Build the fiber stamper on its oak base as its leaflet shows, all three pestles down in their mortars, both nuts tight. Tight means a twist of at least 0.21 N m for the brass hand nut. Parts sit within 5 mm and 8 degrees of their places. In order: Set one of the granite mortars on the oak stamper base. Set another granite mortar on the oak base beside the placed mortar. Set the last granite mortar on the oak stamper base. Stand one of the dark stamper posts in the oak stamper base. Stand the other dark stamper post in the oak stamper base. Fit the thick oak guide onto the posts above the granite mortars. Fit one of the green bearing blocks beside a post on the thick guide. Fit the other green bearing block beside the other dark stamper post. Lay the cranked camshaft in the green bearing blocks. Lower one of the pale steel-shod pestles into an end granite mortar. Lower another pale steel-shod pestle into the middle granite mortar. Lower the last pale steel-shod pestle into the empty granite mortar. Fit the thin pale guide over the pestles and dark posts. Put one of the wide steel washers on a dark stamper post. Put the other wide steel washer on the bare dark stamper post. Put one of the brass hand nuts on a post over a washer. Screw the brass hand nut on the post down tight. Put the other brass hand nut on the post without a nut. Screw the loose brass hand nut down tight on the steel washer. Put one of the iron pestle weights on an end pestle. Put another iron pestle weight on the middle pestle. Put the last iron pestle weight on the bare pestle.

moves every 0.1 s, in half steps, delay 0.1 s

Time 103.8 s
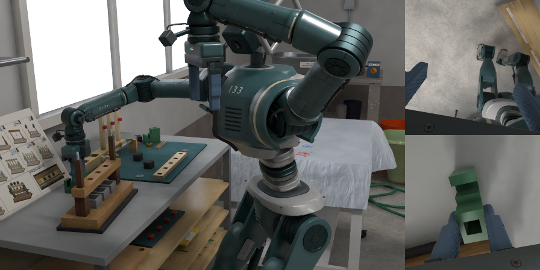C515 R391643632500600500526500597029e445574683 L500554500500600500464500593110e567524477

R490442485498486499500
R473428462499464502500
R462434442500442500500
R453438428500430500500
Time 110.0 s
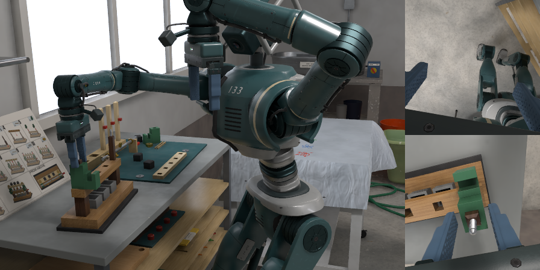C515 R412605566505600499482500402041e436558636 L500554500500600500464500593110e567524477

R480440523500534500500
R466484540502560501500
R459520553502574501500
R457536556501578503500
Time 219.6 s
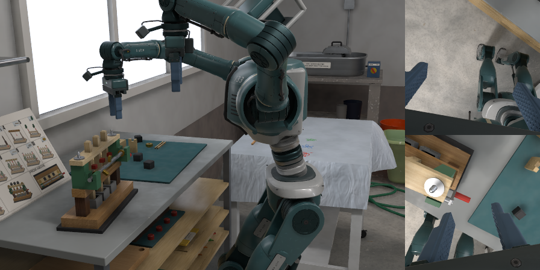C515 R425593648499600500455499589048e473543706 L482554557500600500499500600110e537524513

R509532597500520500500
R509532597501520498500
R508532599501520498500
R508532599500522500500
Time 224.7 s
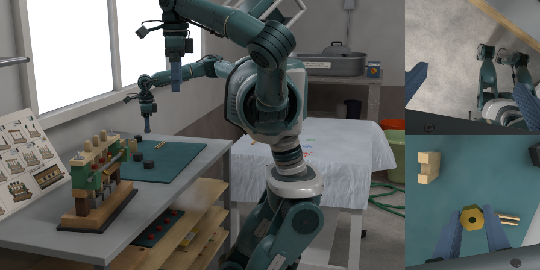C515 R435631753500600501472499596027e509564759 L482554557500600500499500600110e537524513

R499448469499424497500e496478495
R498448467500424500500
R498450467500424500500
R497450469500424500500
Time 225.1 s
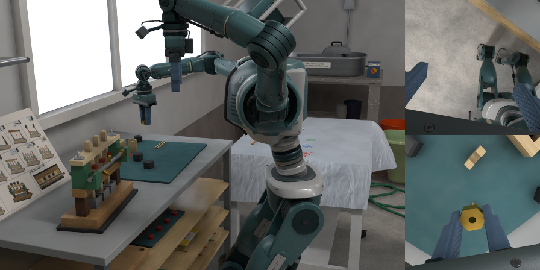C515 R434620746500600501424499565027e509560758 L482554557500600500499500600110e537524513

R500450468500424500500
R500448468500424500500
R498450467498424499500
R498450467499422497500e490478490
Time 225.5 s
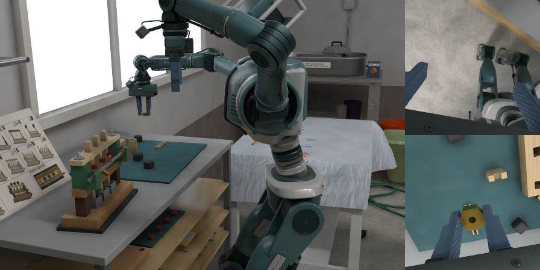C515 R434609739499600501401499514027e507557757 L482553557500600500499500600110e537524513

R497450469500422500500e488476489
R497450469500424500500
R498450467500424500500
R497450469500426500500
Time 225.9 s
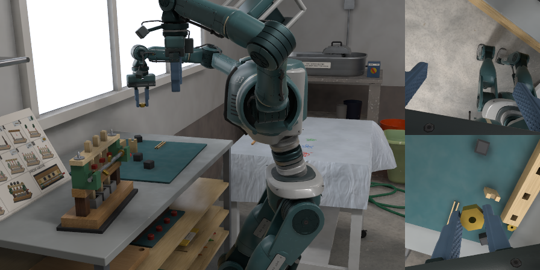C515 R434598732499600501410500457027e505553755 L482554557500600500499500600110e537524513

R499460474500438500500
R499472481500456500500
R500484491500476500500
hold
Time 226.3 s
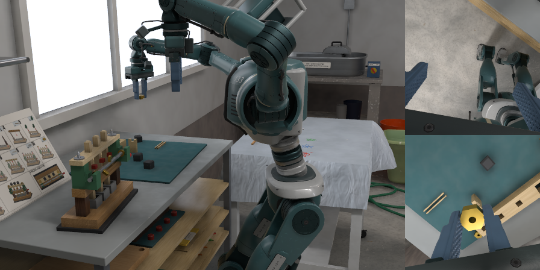C515 R433590727499600501434500425027e503551753 L482554557500600500499500600110e537524513

R500500500
hold
hold
B500501505
B501501513
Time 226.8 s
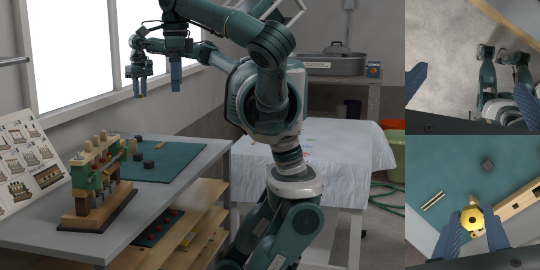C515 R433590726499600501435500424027e502551753 L482554557500600500499500600110e537524513

B501501523
B501501532
B502501541
B502502549
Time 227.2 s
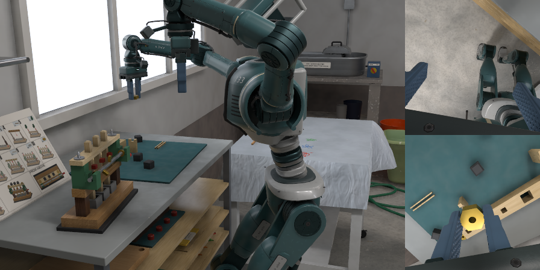C515 R426590716499600500441500419027e491551747 L488554551500600500491500600110e548524511

B502502556
B502502563
B503503569
B503503573
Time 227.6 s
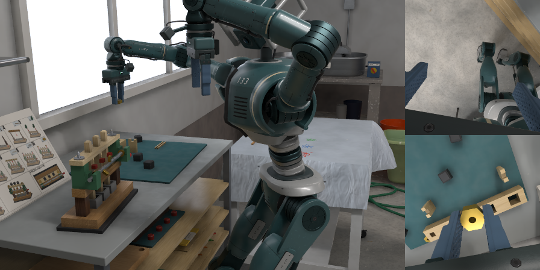C515 R412590691499600500457500410027e470551731 L502554539500600500473500596110e570524510

B503503577
B503503579
B503503581
B503503581
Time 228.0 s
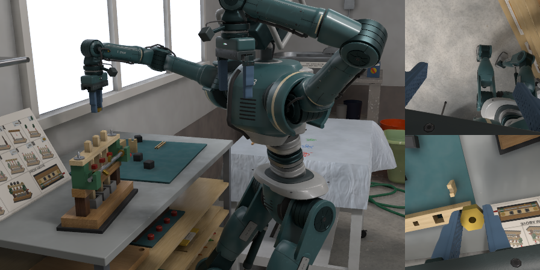C515 R401590654499600500479500402027e448551707 L524554527500600500452500588110e597524515

B503503581
B503503580
B503503576
B503503572
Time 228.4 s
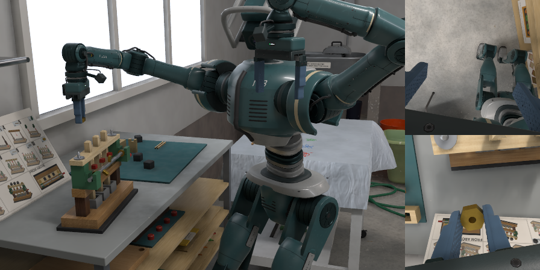C515 R399590615499600500503500400027e432551677 L549554521500600500432500573110e622524527

B503503566
B503502561
B502502554
B502502546
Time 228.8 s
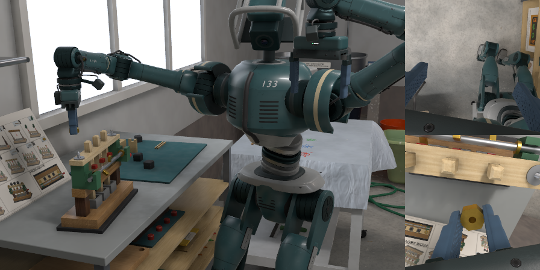C515 R405590583499600500523500403027e424551652 L570554521500600500419500559110e640524540

B502501538
B501501529
B500501520
B500501511
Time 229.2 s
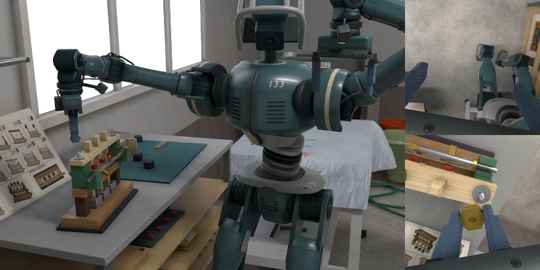C515 R410590568499600500532500405027e423551641 L580554522500600500414500550110e646524547

hold
hold
hold
hold
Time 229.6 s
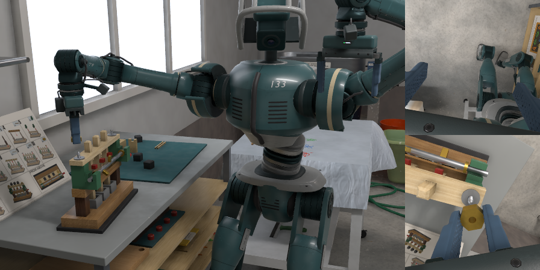C515 R411590565499600500534500406027e423551638 L583554523500600500413500549110e648524548

hold
R501514503
R500526504
R500520504
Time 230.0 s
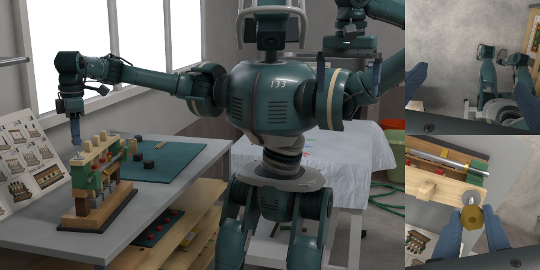C515 R411592565499600500534500406027e423551639 L583554523500600500413500549110e648524548

hold
R500500500
hold
hold
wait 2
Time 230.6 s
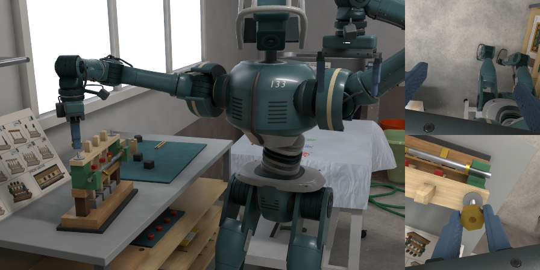C515 R411594566499600500534500406027e422553640 L583554523500600500413500549110e648524548

R499500502
hold
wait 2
R503508499
R505518498
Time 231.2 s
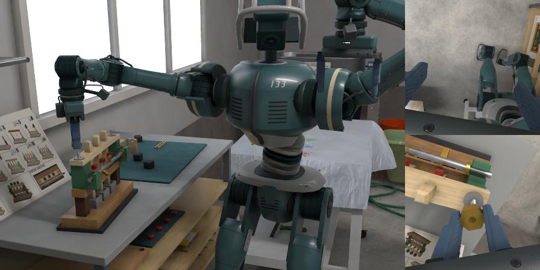C515 R411594566499600499534500406027e422553640 L583554523500600500413500549110e648524548

R504522500
R502520501
R500520500
R500518500
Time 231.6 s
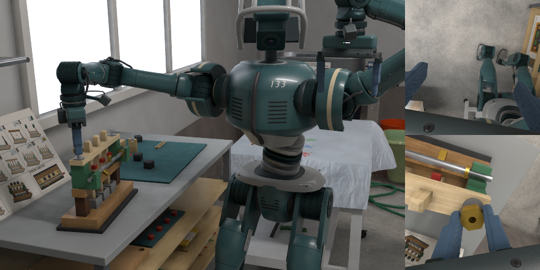C515 R412599566499600499534500406027e422554640 L583554523500600500413500549110e648524548

R500510500
hold
R500502500501500498500
hold
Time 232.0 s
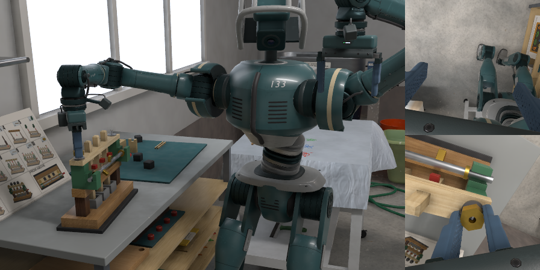C515 R412600566499600500534500406027e422555640 L583554523500600500413500549110e648524548

hold
R500502500500548500500
R500502500500596500500
R500502500501614498500e502490497
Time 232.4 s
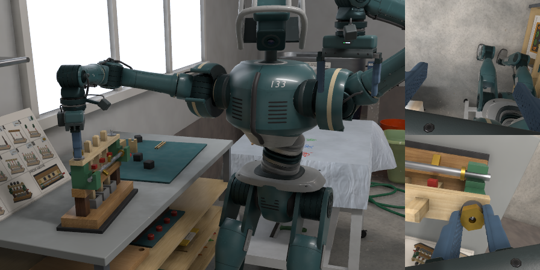C515 R411600566499600500511500401027e422555640 L583554523500600500413500549110e648524548

R500502500501614498500
R502502501503614499500
R502502501503616499500
R502502501503616499500
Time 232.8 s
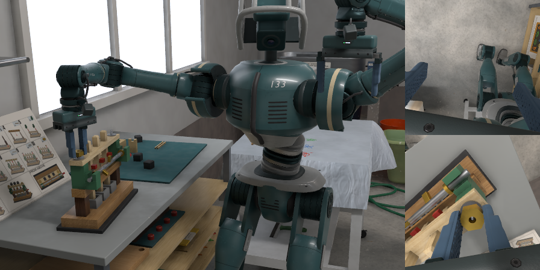C515 R411600565499600500432499427027e422554640 L583554523500600500413500549110e648524548

R502500501501616498500e501494498
R502500501502616497500
R502500501502614497500
R502500501502614497500
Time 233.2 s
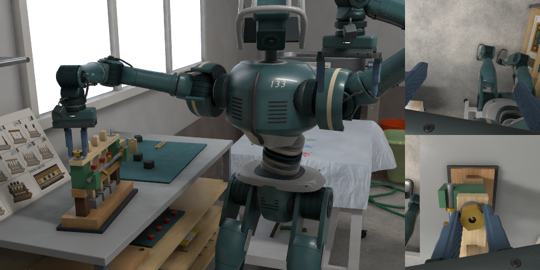C515 R411600566499600500401499515027e422553640 L582554523500600500413500549110e648524548

R502500501502616497500e503490499
R502500501502616497500
R503500499501616498500
R503500499501616498500
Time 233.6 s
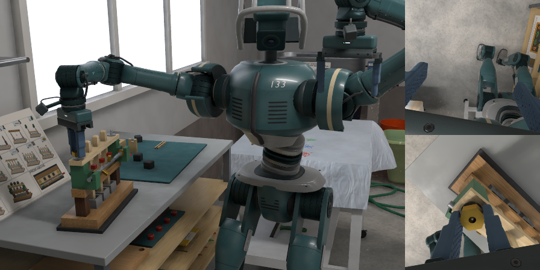C515 R411600566500600500438500579027e423552640 L583554523500600500413500549110e648524548

R502500501501616498500
R502500501502616497500e503490499
R502500501502616497500
R502500501501616498500
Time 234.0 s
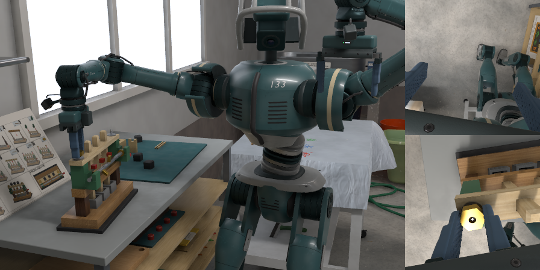C515 R411600566500600500520500598027e423551640 L583554523500600500413500549110e648524548

R502498501501614498500
R502498501502616497500
R502498501502608497500e502490497
R502498501502568497500
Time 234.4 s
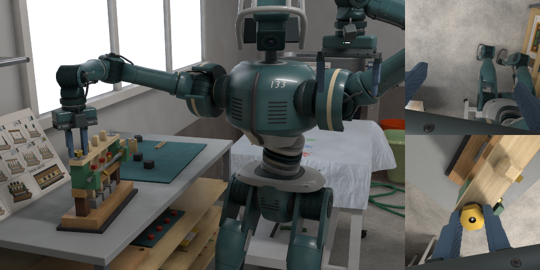C515 R411600565499600499591501541027e423549641 L582553523500600500413500549110e648524548

R502498501501524498500
hold
hold
R502500501502500497514
R502498501501500498512
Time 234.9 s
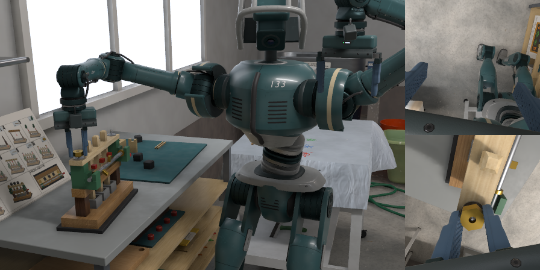C515 R411600565499600499595501531027e423549641 L582554523500600500413500549110e648524548

hold
R500500500
R500502500501492498500
R500502500501452498500
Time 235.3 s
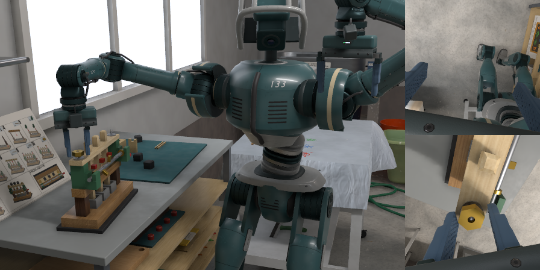C515 R412600566500600499595500531039e423549641 L583554523500600500413500549110e648524548

R500500500500408500500
R500500500500388500500
R500500500500384500500e500502500
R500500500498384499500
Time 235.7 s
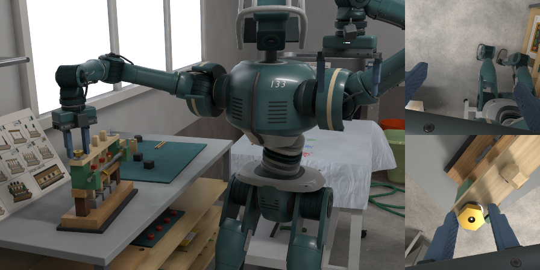C515 R412600566501600500555499584039e423550640 L583554523500600500413500549110e648524548

R500500500498384499500
R499500502500384500500
R500500500500382500500e501498498
R500500500498384499500
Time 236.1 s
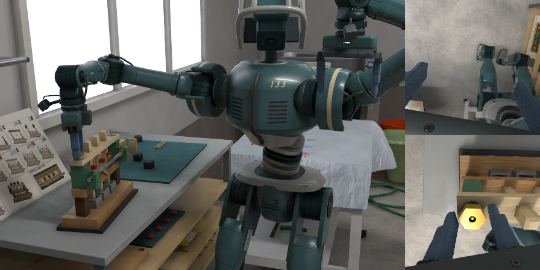C515 R412600566501600501481499598039e423552640 L583554523500600500413500549110e648524548

R500498500498382499500
R499500502498384499500
R500500500498384499500
R500500500500384500500e500502500
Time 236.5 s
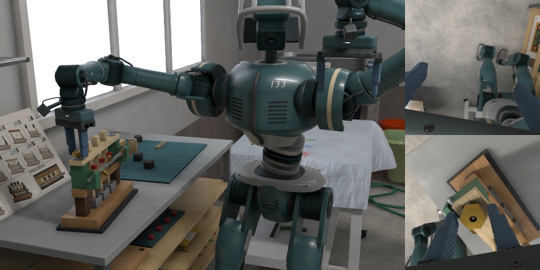C515 R412600566501600501413500549039e422552640 L583554523500600500413500549110e648524548

R500502500500382500500
R500500500498384499500
R500500500498384499500
R498500499498384499500e500498500
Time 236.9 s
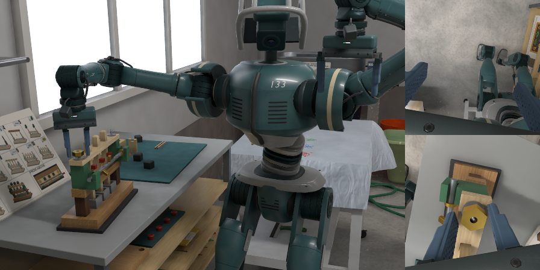C515 R412600566500600501406500465039e422553640 L583554523500600500413500549110e648524548

R500500500500384500500
R500498500500382500500
R500500500498382499500
R500502500498384499500
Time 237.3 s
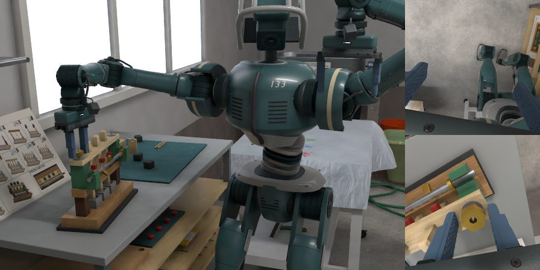C515 R412600566499600501478501403039e422554640 L583554523500600500413500549110e648524548

R500500500500384500500e500500500
R500500500500382500500
R501500498500390500478
R500500500500432500500
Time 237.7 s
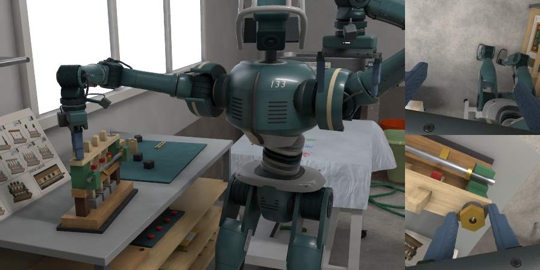C515 R412600566499600500560500420039e422555640 L583554523500600500413500549110e648524548

R500500500500476500500
hold
hold
hold
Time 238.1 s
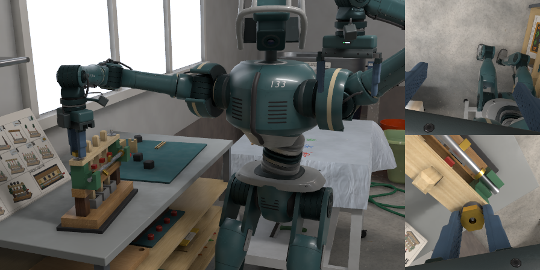C515 R412600566499600500575500433027e422556640 L583554523500600500413500549110e648524548

R500500500500508500500
R500500500500548500500
R500500500500592500500e502492501
R500500500500614500500
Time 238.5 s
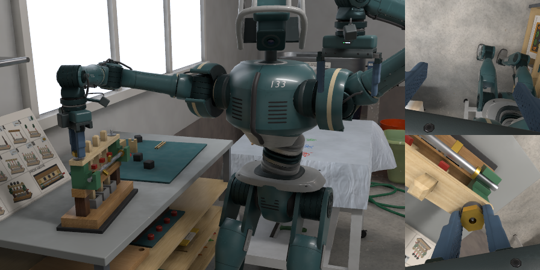C515 R412600566499600500547500412027e422555640 L583554523500600500413500549110e648524548

R500500500500618500500
R500500500502618501500
R499500502503618499500e502492497
R499500502503618499500
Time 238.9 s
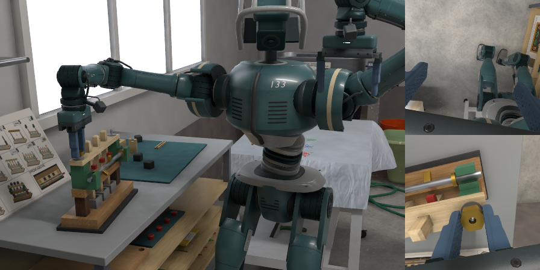C515 R412600565499600500473499404027e422555640 L583554523500600500413500549110e648524548

R501500503503618499500
R501500503503616499500
R502500501504616497500e502492497
R503500502504618497500
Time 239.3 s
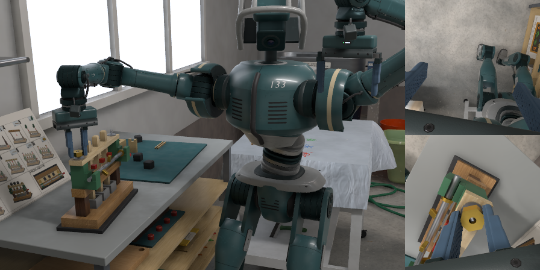C515 R411600565499600500409499459027e422554640 L583553523500600500413500549110e648524548

R503500502504618497500
R503500502502618497500
R502500501501618498500e502494501
R502500501501618498500
